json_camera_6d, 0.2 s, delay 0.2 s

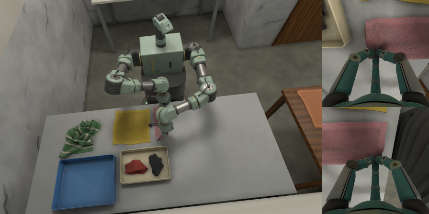R 20 -18 1300, 6 48 88, 42 -81 41, 3, tips 0 -10 147, 8 4 148, -8 5 148. L 33 156 1209, 6 48 88, -57 -71 42, 5, tips 0 12 146, 8 -4 147, -10 -4 147. Base. Camera 2029, -5 -48 -88
{"right": {"position": [0.020, -0.018, 1.300], "rotation": [-0.905, -0.344, 0.249, 0.420, -0.808, 0.413], "gripper": 0.003, "thumb": [0.000, -0.010, 0.147], "index": [0.008, 0.004, 0.148], "middle": [-0.008, 0.005, 0.148]}, "left": {"position": [0.033, 0.156, 1.209], "rotation": [-0.821, 0.524, -0.229, -0.568, -0.705, 0.424], "gripper": 0.005, "thumb": [0.000, 0.012, 0.146], "index": [0.008, -0.004, 0.147], "middle": [-0.010, -0.004, 0.147]}, "base": [0.000, 0.000, 0.000]}

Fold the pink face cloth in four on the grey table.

{"right": {"position": [0.022, -0.041, 1.260], "rotation": [-0.905, -0.344, 0.249, 0.420, -0.808, 0.412], "gripper": 0.034, "thumb": [0.000, 0.016, 0.129], "index": [-0.027, -0.015, 0.117], "middle": [0.025, -0.014, 0.118]}, "left": {"position": [0.039, 0.134, 1.167], "rotation": [-0.820, 0.525, -0.229, -0.569, -0.705, 0.423], "gripper": 0.031, "thumb": [0.000, -0.014, 0.129], "index": [-0.025, 0.014, 0.118], "middle": [0.023, 0.014, 0.118]}, "base": [0.000, 0.000, 0.000]}
